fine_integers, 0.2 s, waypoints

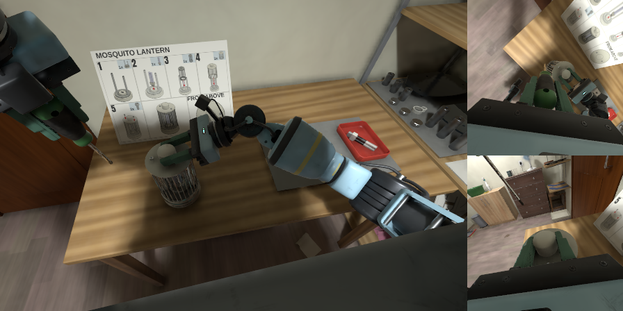R 511 74 946, 2 95 -31, 100 -3 -1, 40. L 434 170 1135, 25 4 -97, 56 -82 11, 32. Base. Head -12 52. Camera 171 -15 1339, 60 -13 -79, -21 -98 0
51099,7421,94618,-14633,-14136,-10550,4019,43395,16993,113470,29392,9237,4006,3235,0,0,0,-2086,9089

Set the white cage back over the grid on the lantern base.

51112,7403,94520,-14641,-14151,-10533,125,46459,15043,113092,29132,10877,2653,16,-7,-7,2,-2081,9089
